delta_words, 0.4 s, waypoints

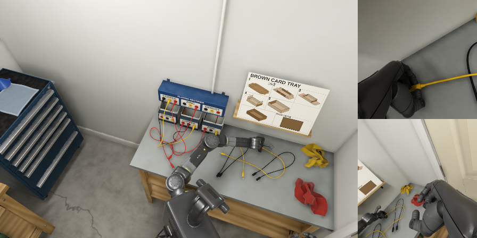R 518 1233 279, -10 42 90, 99 1 10, 9, tips 17 29 106, 18 64 108, 6 43 74, -10 40 66, -22 39 59. L 560 1609 922, 23 97 -10, -41 0 -91, 3, tips 18 -33 104, 19 -59 105, 7 -44 71, -10 -41 63, -21 -40 58. Base. Camera 1602, -1 81 59, 100 1 0

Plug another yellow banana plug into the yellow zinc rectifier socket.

R tipright 1t500500500i500500500m500500500r500500500l500500500 L left 2 up 22 near 8 tipnear 1 close 1t500502503i500500503m500500495r500500495l501499497 B500500500
